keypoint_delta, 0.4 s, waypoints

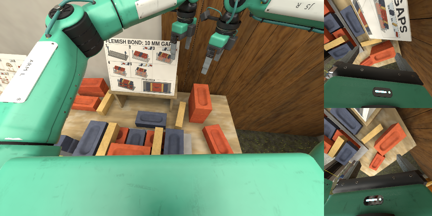R 209 278 412, 0 100 0, 64 1 77, 110. L 88 278 515, -1 100 1, 64 0 77, 110. Base. Head -1 56. Camera 739, 0 83 56, 100 0 0

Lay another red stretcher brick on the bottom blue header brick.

R500501501500499500499500500 L500501501499500500500500499 B507498435
